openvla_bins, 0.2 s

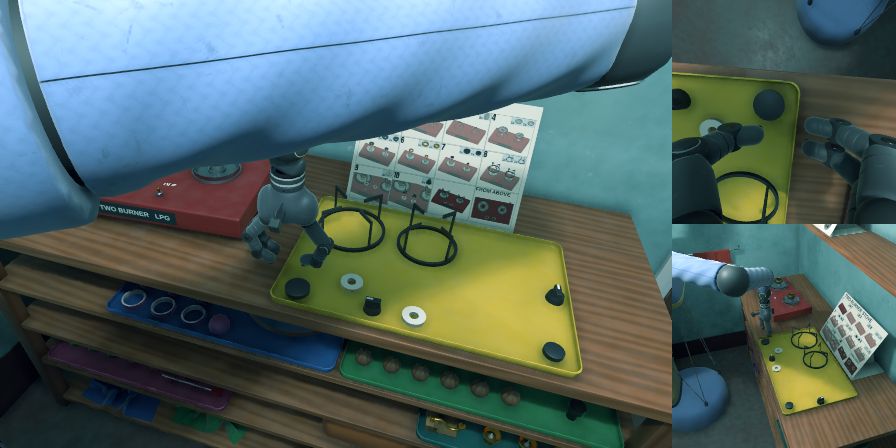R -93 70 896, -5 79 61, -96 -20 18, 46, tips 0 -35 159, 15 33 160, -15 33 160. Base. Camera 677, 5 -79 -61

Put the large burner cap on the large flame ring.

137 141 120 128 130 129 77 128 128 128 128 128 128 128 128 128 128 128 128
